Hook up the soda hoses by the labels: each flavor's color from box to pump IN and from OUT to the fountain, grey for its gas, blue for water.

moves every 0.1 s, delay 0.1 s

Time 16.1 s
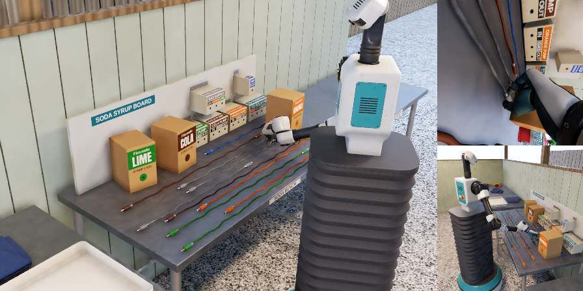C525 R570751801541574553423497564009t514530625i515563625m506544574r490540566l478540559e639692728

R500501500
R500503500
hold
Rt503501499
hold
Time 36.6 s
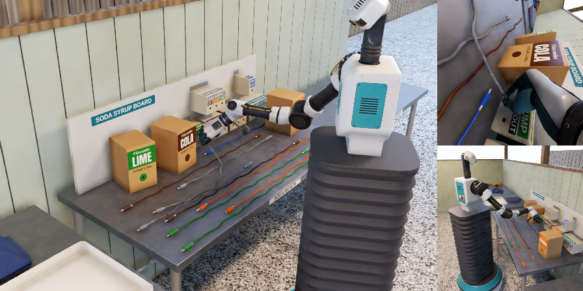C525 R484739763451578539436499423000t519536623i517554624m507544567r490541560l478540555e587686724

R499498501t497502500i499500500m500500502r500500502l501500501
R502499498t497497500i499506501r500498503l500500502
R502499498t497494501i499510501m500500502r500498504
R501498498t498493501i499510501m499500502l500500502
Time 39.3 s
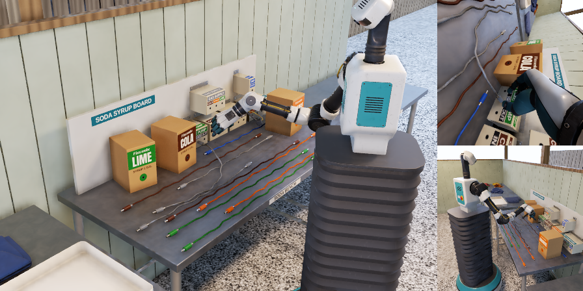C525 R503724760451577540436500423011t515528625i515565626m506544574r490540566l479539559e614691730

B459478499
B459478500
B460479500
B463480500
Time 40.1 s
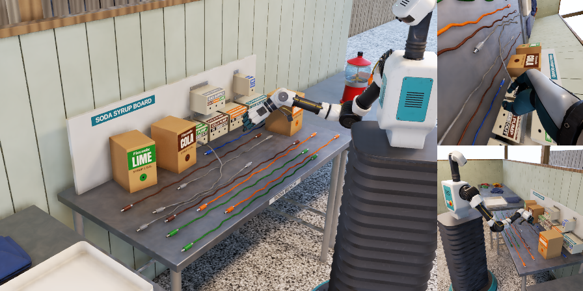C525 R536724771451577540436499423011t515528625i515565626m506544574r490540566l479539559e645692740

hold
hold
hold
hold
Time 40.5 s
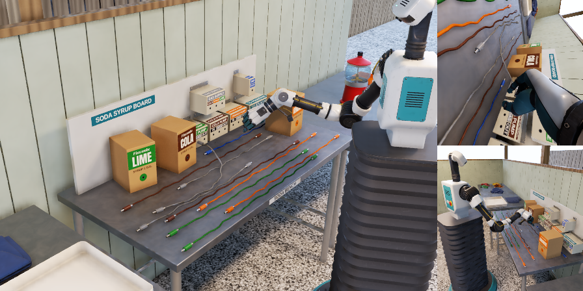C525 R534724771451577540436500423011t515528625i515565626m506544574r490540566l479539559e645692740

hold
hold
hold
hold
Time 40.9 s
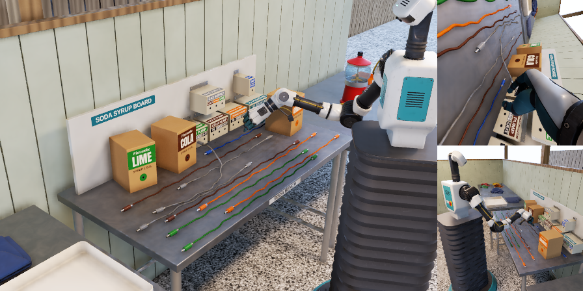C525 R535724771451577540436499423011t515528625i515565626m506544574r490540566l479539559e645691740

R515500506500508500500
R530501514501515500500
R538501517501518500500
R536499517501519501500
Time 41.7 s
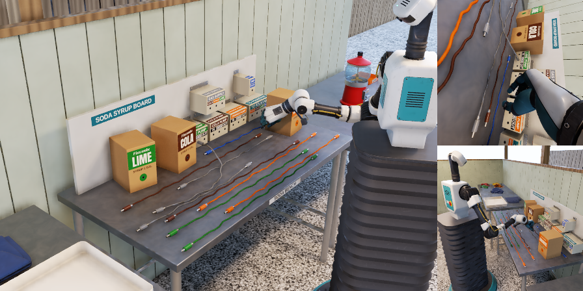C525 R561725785474576559409500459011t515528625i515565626m506544574r490540566l479539559e670692744

R534501517501518500500
R534501517501518500500
R534501517501519500500
R534502518501519500500
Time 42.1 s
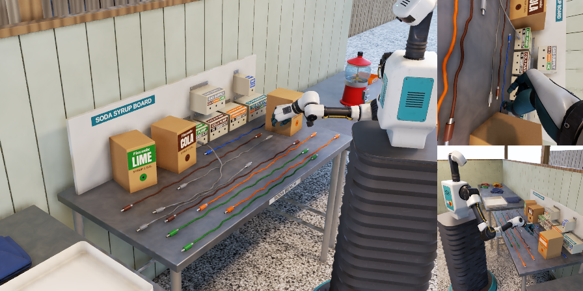C525 R576726792490576565401500485011t515528625i515565626m506544574r490540566l479539559e682688748

R534502518501519500500
R533501518501519501500
R534501518501519500500
R534501518500519500500
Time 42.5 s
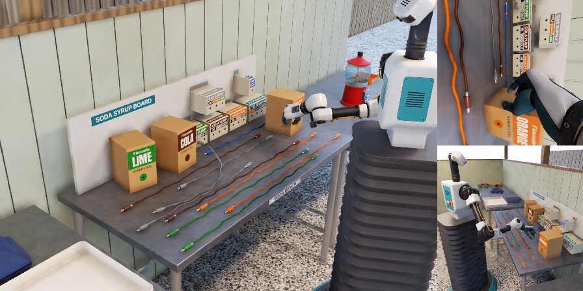C525 R592728801508575566401499513011t515528625i515565626m506544574r490540566l479539559e690682752

R534501518500519500500
R534502518501519500500
R534503518501519500500
R533505518501519500500
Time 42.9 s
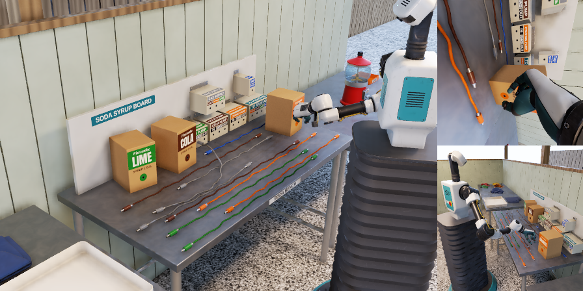C525 R607729809525575561408498540011t515528625i515565626m506544574r490540566l479539559e695674758

R531510518501519500500
R526515515501517500500
R518518510500512500500
R510518505500507500500
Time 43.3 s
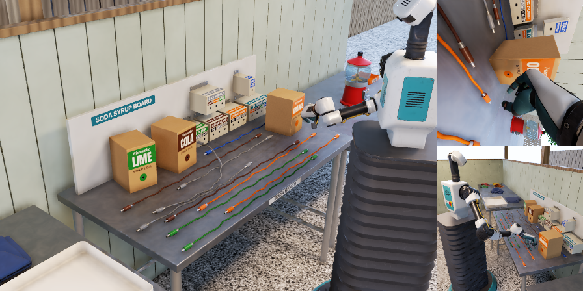C525 R619735815539575554420498560011t515528625i515565626m506544574r490540566l479539559e695676756

R504515501
R501511500
R500506499
hold
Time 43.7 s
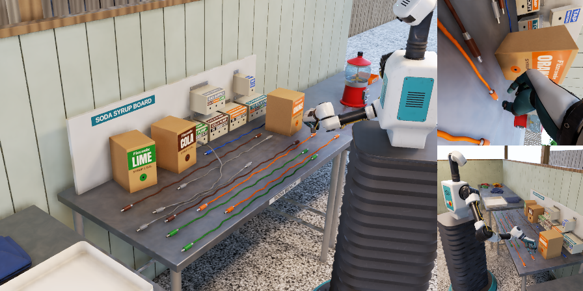C525 R621741816540575553422498562011t515528625i515565626m506544574r490540566l479539559e694681752

hold
hold
R499506500t500502500i500499500
R499515500501501499500
R499517500
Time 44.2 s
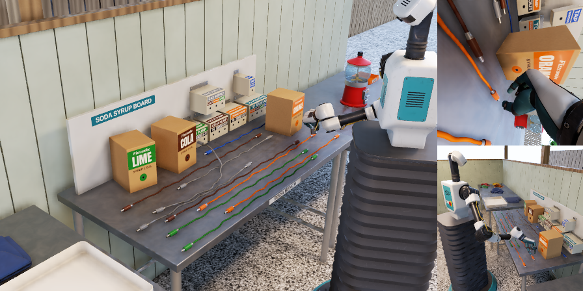C525 R621743816540574553422498562010t515529625i515564626m506544574r490540566l479539559e692684749

R499513500
R499510499
R499508499
R499505499
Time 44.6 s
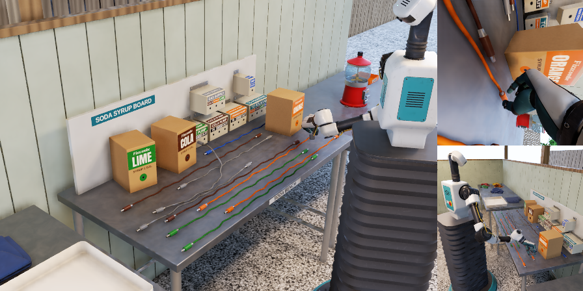C525 R621749816541574553422498563008t515530625i515564626m506544574r490540566l479539559e690687746

R500504499
R500503499
R499502499
hold
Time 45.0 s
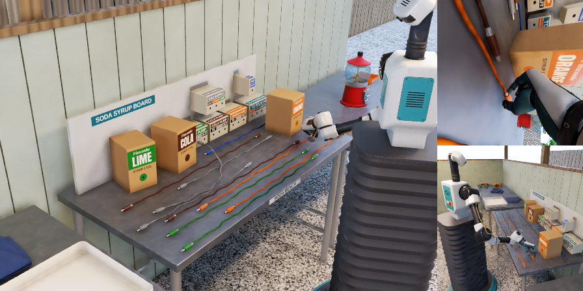C525 R621751816541574553422498563009t514530625i515564626m506544574r490540566l479539559e689688745

R500500500
R500500500
Rt502500499
Rt502506500i500495500
hold
Ri500494500
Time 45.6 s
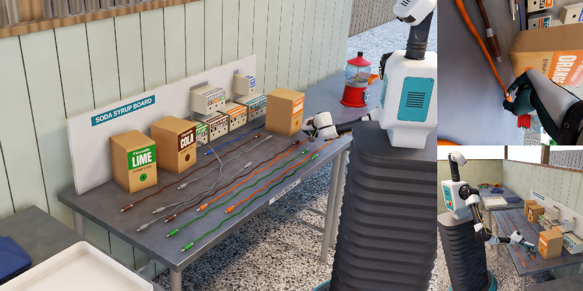C525 R620751816541574554422498563006t514532625i515562626m506544574r490540566l479539559e689688745

Rt501502499
Rt502512496i502487496m500500499r500500499l500500499
Rt503523491i504477490m500500497r500500497l500500497
Rt504530487i506470485
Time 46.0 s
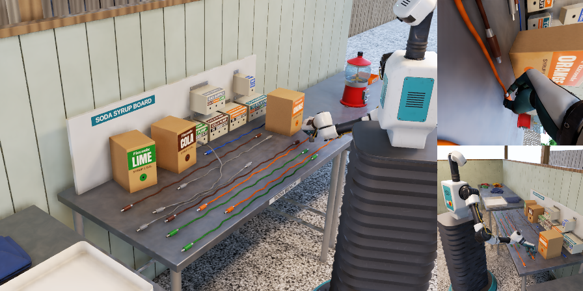C525 R620751816541574554422497563003t514534624i515560626m506544573r490540566l479539559e689688745

Rm500500497r500500497
Rt504530487i506471486m500500497r500500497l501501498
Rm500500497r500500497l501501498
Rm500500497r500500497l501501498
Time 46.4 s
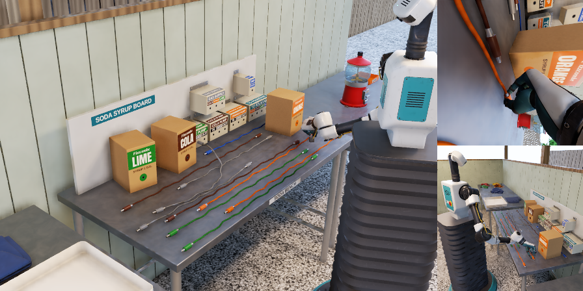C525 R620751816541574554422497563002t514535624i516559626m507544570r490540562l479540556e689688745

Rm500500497r500500497l500500498
R500498498
R498490495499500500500m500500497r500501497l500500498
R495481490t504527489i505474488m500500497l500501498
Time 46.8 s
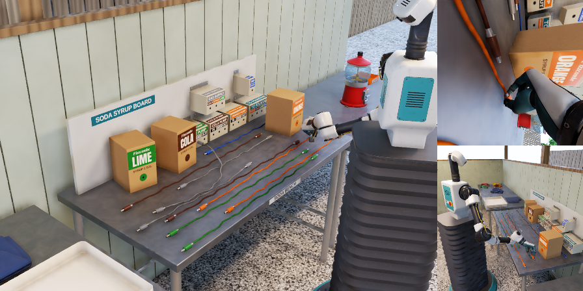C525 R620751816541574553422498563002t514535624i516559626m507544566r490540559l479540553e690688745

R490482483t503519494i503482493
R486491476t503514495i503486495m500501498r499501498l500501499
R483496473l500501499
R483497473i502486495r499501499
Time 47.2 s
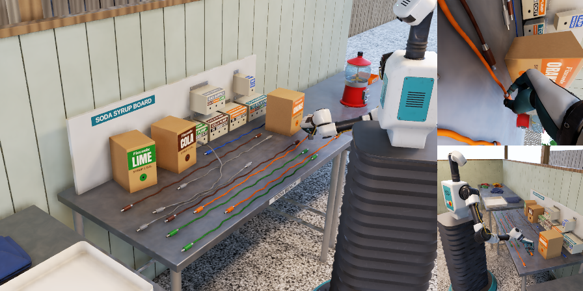C525 R616746808541574553422498563003t514534624i516559626m507545563r490542556l478541551e688691741

R484497473r500502500
R484498473
R484498473
R483498474
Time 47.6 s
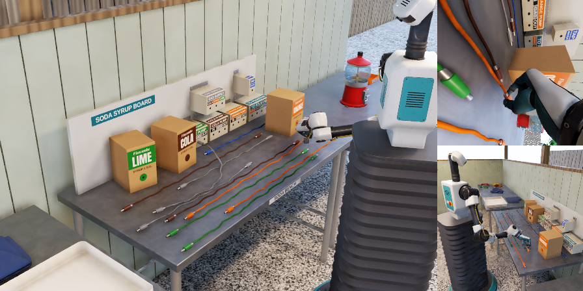C525 R609745797541574553422498563003t514534624i516559626m507545563r490543556l478542551e683698731

R485498474
R486499476
R489503482
R493507489
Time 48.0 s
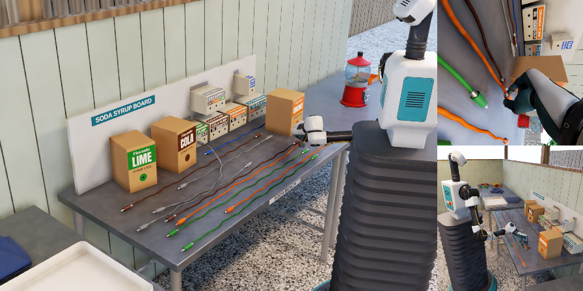C525 R603745786541574553422498563003t514534624i516559626m507545563r490543556l478542551e678702722

R497509494
R499508497
R499506499
R499504499
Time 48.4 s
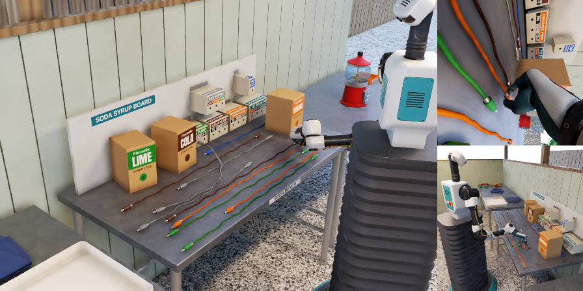C525 R602749784541574553422498563003t514534624i516559626m507545563r490543556l478542551e676703720

hold
hold
hold
Rt501508498i501493498
Rt499500500i500499500
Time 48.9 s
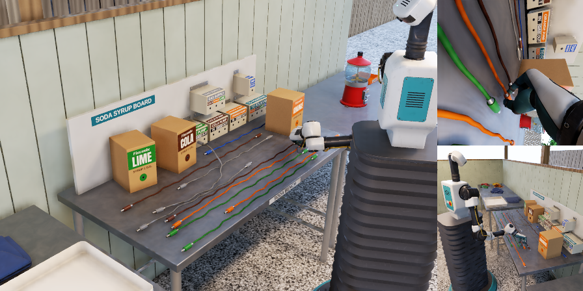C525 R602750784541574553422498563003t514534624i516560626m507545563r490543556l478542551e676703720

Rt500498500i500502500
Rt500496500i499504500
Rt501493499i500507499m500500502r500499502l500499501
Rt501494500m500501504r500498506l501497503
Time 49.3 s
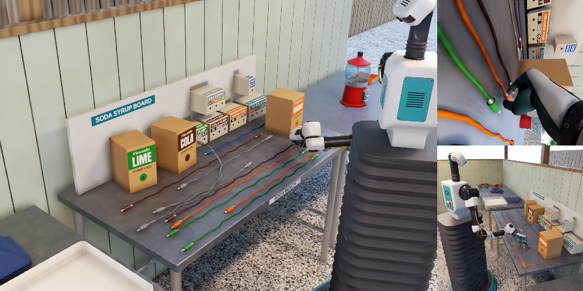C525 R602750784541574553422498563010t514530624i515564626m507545563r490543556l478542551e676703720

Rt501497500i500504500m500499504r500499504l500499504
Rm500498507r500497504l500499503
Rr500498504l500501504
Ri500499500m499501504r500499505l501499504
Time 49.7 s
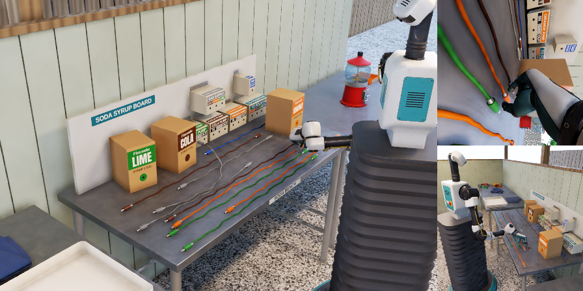C525 R602750784541574553422498563014t515526624i515568626m507543570r490540562l478540555e676703720

R500499499m499500502l501499504
Rm500500502
Rm500500502
Rm500500502
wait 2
R500489499
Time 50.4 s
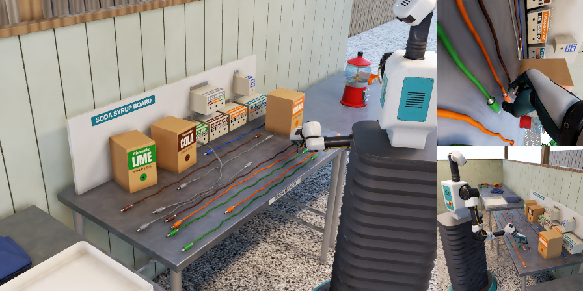C525 R602750784541574553422498563014t515526624i515567626m506543574r490540566l479539559e676703720

R500480499
R499476500
R499478500
R500486499
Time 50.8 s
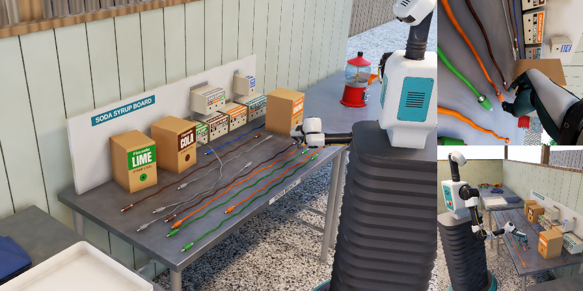C525 R602743785541574553422498563014t515526624i515567626m506543574r490540566l479539559e677702722

R500494499
hold
hold
R486487507498498505500
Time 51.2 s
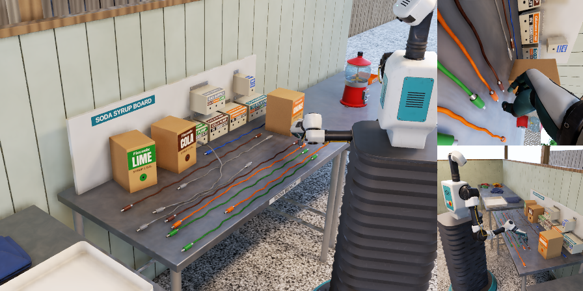C525 R602741785541574553422498563014t515526624i515567626m506543574r490540566l479539559e677702722

R472475515496495510500
R465468518495493512500
R467469515494493511500
R467466512493492511500
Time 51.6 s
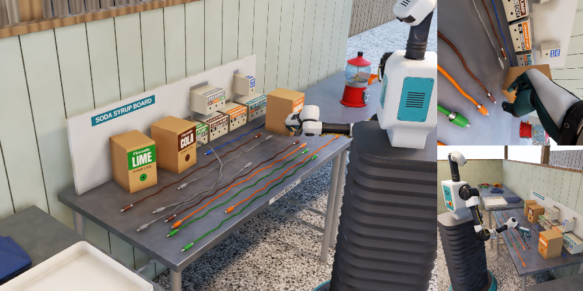C525 R590732791526582551419491557014t515526624i515567626m506543574r490540566l479539559e674698733

R468465510493491511500
R469463508493491511500
R471462506492491511500
R473462503491491511500
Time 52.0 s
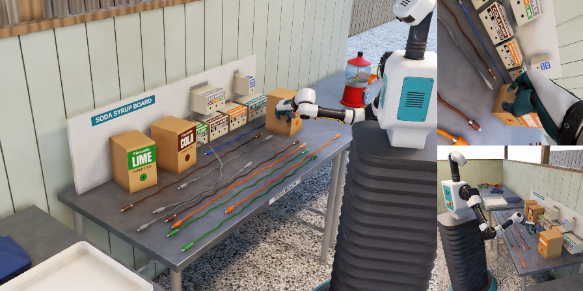C525 R576717795507590544414483548014t515526624i515567626m506543574r490540566l479539559e670691747

R475462500490490510500
R479464497489491508500
R482466495487492507500
R487472493485493505500
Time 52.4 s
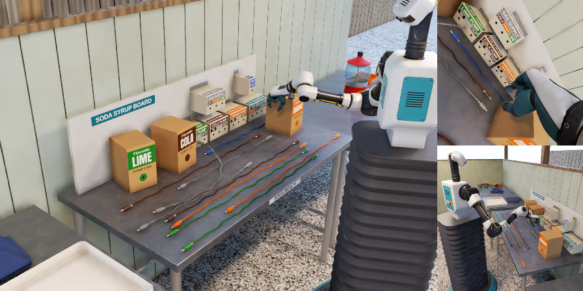C525 R565702795489595529411478539014t515526624i515567626m506543574r490540566l479539559e669679760

R491476492484494504500
R496481492484496502500
R500487493485498500500
R501493495490500499500
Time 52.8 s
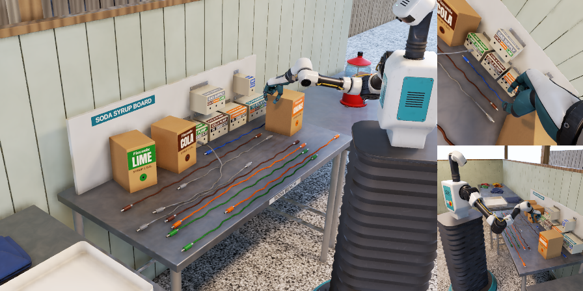C525 R562694791484598506409483537014t515526624i515567626m506543574r490540566l479539559e671665770

hold
hold
hold
hold
hold
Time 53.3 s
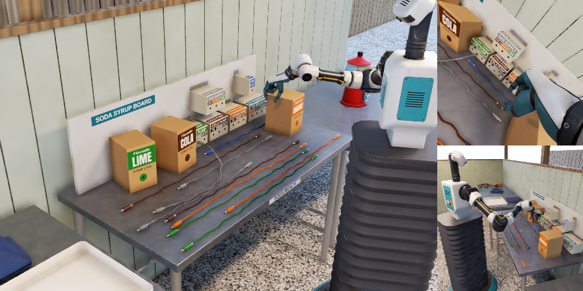C525 R562693790484599500409486538014t515526624i515567626m506543574r490540566l479539559e671664771

R500499499
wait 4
B499498501
B497494502
B495491504
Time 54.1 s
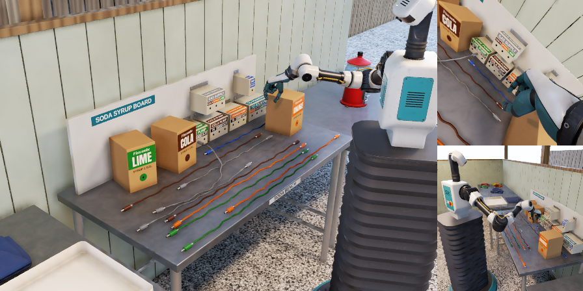C525 R562693790484599500409486538014t515526624i515567626m506543574r490540566l479539559e671664772

B493489505
B492486506
R501498498 B490483507
B489481509
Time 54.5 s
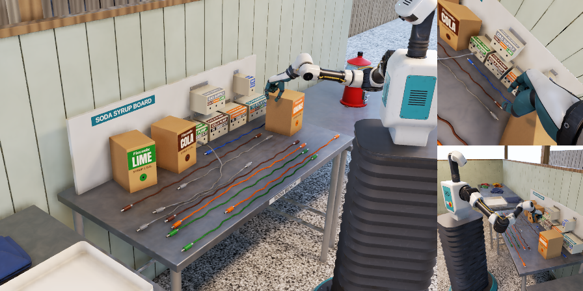C525 R564693794484599500408486536014t515526624i515567626m506543574r490540566l479539559e674664777

B488479510
B487476511
B485474512
B484472513
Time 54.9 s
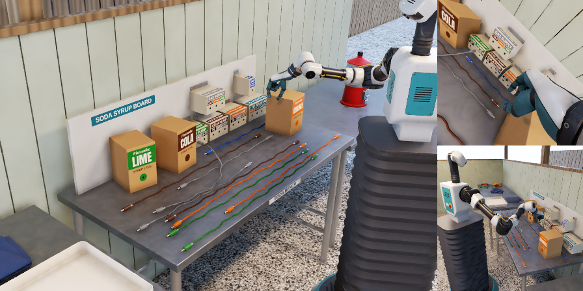C525 R567693800484599499407486533014t515526624i515567626m506543574r490540566l479539559e677664786

B483470513
B482468514
B481466515
B481465516
